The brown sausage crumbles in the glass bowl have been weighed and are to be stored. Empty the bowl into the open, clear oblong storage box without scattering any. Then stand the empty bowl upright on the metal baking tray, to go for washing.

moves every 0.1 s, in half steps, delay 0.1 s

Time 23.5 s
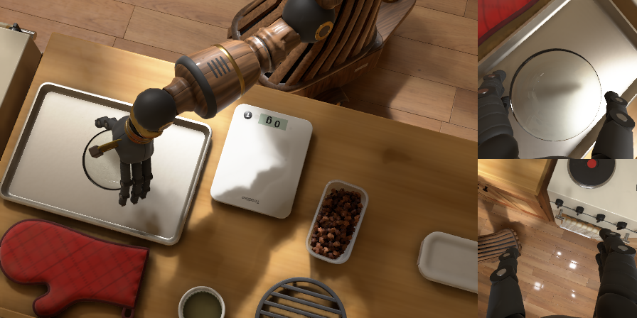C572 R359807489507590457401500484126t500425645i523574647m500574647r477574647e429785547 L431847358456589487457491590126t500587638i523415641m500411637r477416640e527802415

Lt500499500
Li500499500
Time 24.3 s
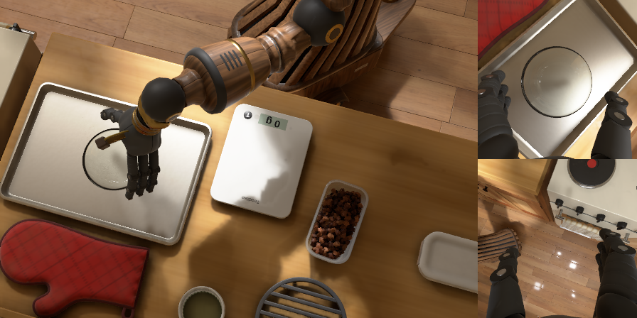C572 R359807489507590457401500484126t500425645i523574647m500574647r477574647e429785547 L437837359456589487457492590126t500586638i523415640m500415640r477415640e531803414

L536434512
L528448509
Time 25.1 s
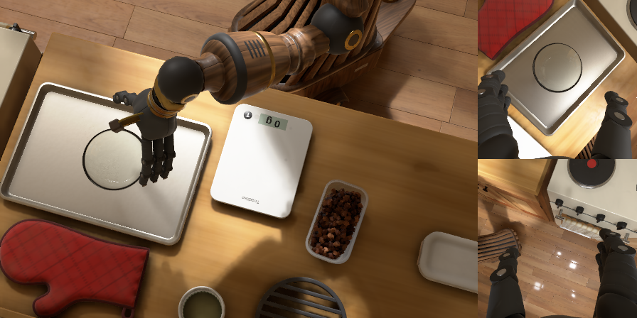C572 R359807489507590457401500484126t500425645i523574647m500574647r477574647e429785547 L444823362456589487457491590126t500586638i523415640m500415640r477415640e540802409

hold
hold
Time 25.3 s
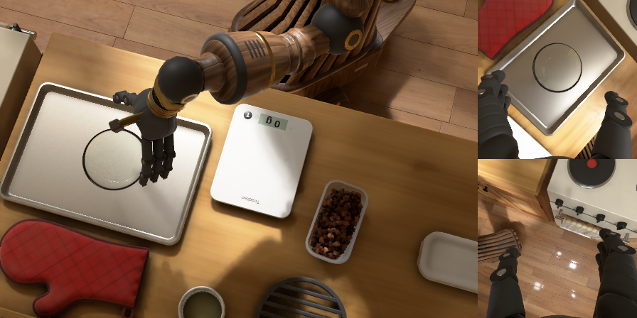C572 R359807489507590457401500484126t500425645i523574647m500574647r477574647e429785547 L444823362456589487457491590126t500586638i523415640m500415640r477415640e540802409

hold
hold
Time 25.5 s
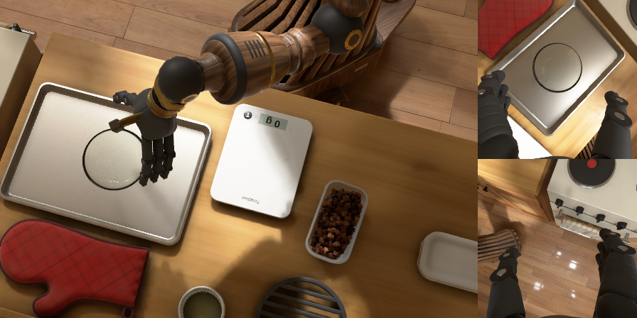C572 R359807489507590457401500484126t500425645i523574647m500574647r477574647e429785547 L444823362456589487457491590126t500586638i523415640m500415640r477415640e540802409

done
